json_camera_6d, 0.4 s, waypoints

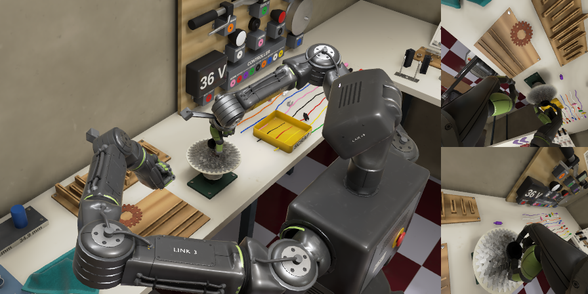R -15 -3 1476, -7 78 63, -5 -63 77, 21, tips 11 22 106, 17 71 107, 6 45 62, -10 43 56, -22 42 51. L -121 34 1283, 64 -28 72, 10 -90 -43, 0, tips 32 -78 94, 29 -110 121, 5 -40 64, -10 -37 59, -22 -38 55. Base. Camera 1067, 5 -77 -63
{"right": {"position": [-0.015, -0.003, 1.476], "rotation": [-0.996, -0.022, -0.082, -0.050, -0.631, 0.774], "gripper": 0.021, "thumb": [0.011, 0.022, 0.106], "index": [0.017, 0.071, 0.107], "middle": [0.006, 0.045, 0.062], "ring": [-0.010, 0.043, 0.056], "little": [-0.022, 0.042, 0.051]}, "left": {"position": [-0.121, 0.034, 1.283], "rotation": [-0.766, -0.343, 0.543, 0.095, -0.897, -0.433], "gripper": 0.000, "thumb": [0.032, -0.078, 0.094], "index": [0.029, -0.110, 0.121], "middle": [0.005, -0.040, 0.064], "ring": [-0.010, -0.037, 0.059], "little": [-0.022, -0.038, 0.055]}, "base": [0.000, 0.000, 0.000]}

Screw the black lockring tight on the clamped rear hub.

{"right": {"position": [-0.015, -0.002, 1.477], "rotation": [-0.997, -0.024, -0.073, -0.042, -0.629, 0.776], "gripper": 0.024, "thumb": [0.011, 0.019, 0.106], "index": [0.017, 0.073, 0.107], "middle": [0.006, 0.045, 0.062], "ring": [-0.010, 0.043, 0.056], "little": [-0.021, 0.041, 0.052]}, "left": {"position": [-0.121, 0.034, 1.283], "rotation": [-0.766, -0.344, 0.543, 0.096, -0.897, -0.432], "gripper": 0.000, "thumb": [0.032, -0.078, 0.094], "index": [0.029, -0.109, 0.122], "middle": [0.005, -0.040, 0.064], "ring": [-0.010, -0.038, 0.059], "little": [-0.022, -0.037, 0.055]}, "base": [0.000, 0.000, 0.000]}
